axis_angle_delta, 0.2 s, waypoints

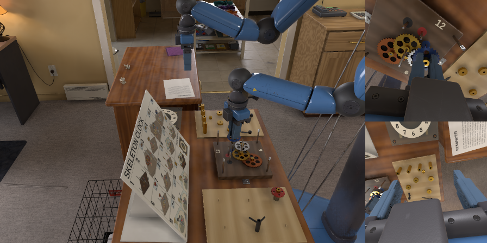R 614 -254 275, 0 0 -100, 0 -100 0, 94. L 453 14 104, 0 0 -100, 39 -92 0, 11. Base. Camera 644 834 752, 0 -81 -58, -100 2 -2

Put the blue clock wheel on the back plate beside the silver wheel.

right position: 0.0 0.1 0.0
left position: 0.0 0.0 -1.8; rotation: 0.09 0.46 -0.89 0.4; gripper: 0.0
base: 0.0 0.0 0.0
